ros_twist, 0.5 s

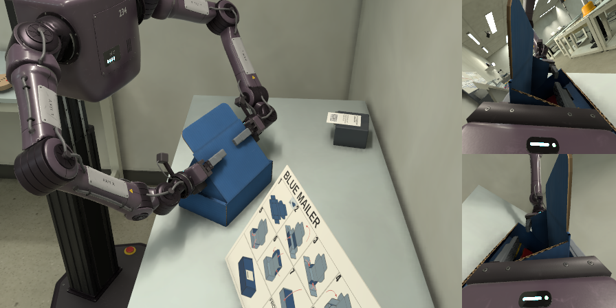R 385 21 938, 18 98 0, 72 -13 68, 84. L 403 107 940, -18 -98 0, -72 12 -69, 62. Base. Camera 869 -1000 1702, -32 77 -55, 92 38 0

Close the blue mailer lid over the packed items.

right_twist: {linear: {x: -0.026, y: -0.148, z: 0.019}, angular: {x: 0.02, y: 0.03, z: 0.00}}
right_gripper: {position: 0.079}
left_twist: {linear: {x: -0.001, y: -0.001, z: 0.002}, angular: {x: 0.00, y: 0.00, z: 0.00}}
left_gripper: {position: 0.056}
cmd_vel: {linear: {x: 0.000, y: 0.000}, angular: {z: 0.000}}
